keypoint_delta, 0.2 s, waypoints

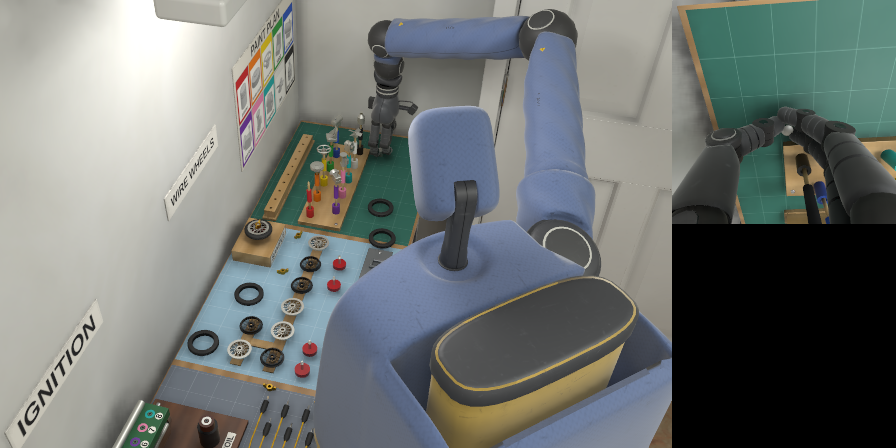R 144 1234 1724, 0 100 0, -37 0 -93, 0, tips 0 -10 175, 15 1 173, -15 18 179. Base. Camera 1249, 1 66 75, 100 -1 0

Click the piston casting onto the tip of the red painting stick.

R500493500t500523487i500489494m500473488 B500500500
